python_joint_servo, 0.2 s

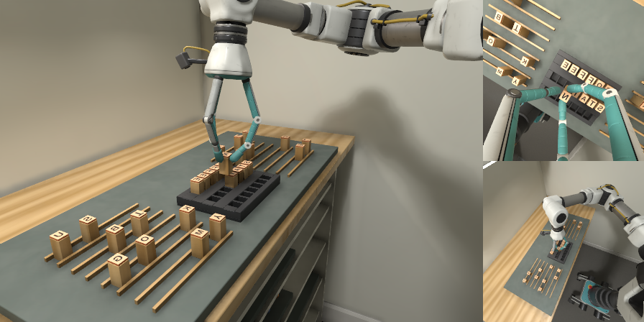R joints 89 51 -76 108 -85 93 -33, 477 -131 113, 0 16 -99, 1 -99 -16, 18, tips 0 -13 198, 14 6 199, -16 7 199. Torso joints 305. Base. Camera 154 386 339, 45 -82 -36, -88 -48 -1
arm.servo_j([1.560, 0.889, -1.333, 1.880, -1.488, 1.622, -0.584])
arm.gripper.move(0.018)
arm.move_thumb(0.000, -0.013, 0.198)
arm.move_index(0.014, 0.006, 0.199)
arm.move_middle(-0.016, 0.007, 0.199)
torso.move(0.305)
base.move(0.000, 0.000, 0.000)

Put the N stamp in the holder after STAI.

arm.servo_j([1.520, 0.909, -1.331, 1.864, -1.478, 1.581, -0.605])
arm.gripper.move(0.003)
arm.move_index(0.009, 0.006, 0.197)
arm.move_middle(-0.011, 0.006, 0.197)
